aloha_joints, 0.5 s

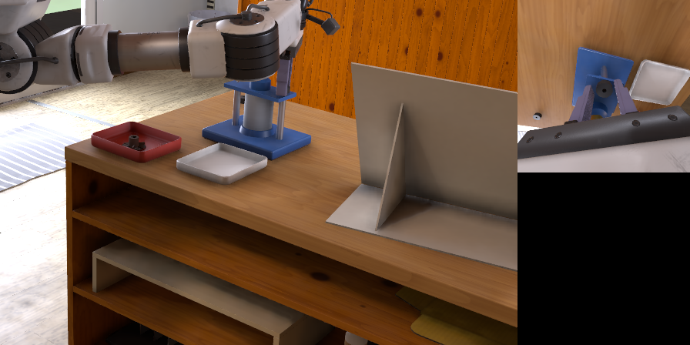R joints 36 96 -80 91 96 -100 -87, 775 95 131, -1 0 -100, -59 -80 0, 35. Torso joints 579. Base. Camera -37 -1320 608, 44 81 -38, 89 -45 7
[0.624, 1.669, -1.402, 1.589, 1.680, -1.738, -1.523, 0.32, 0.579, 0.000, 0.000, 0.000]

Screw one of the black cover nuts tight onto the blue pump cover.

[0.628, 1.687, -1.412, 1.589, 1.695, -1.722, -1.509, 0.13, 0.576, 0.000, 0.000, 0.000]
